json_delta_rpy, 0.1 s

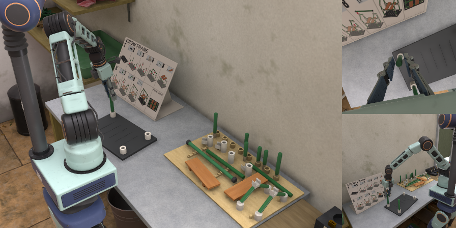R 368 447 985, 22 0 -98, 0 -100 0, 29. Base. Camera -366 -1116 2012, 47 68 -56, 82 -57 -1

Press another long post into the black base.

{"arm": {"position": {"x": -0.2, "y": -0.4, "z": 2.6}}}
